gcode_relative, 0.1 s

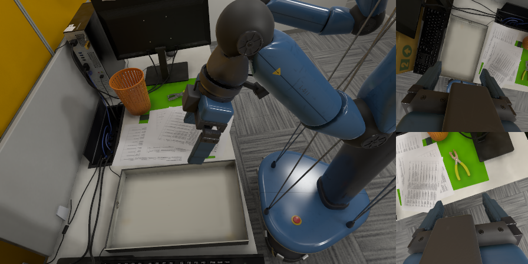R 419 -265 934, 53 0 -85, 0 -100 0, 94. L 480 257 1088, 41 8 -91, 18 -98 0, 94. Base. Camera 413 531 1436, 13 -63 -76, -99 -7 -11

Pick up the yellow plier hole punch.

M100 (base) -0.3 -2.6 0.0
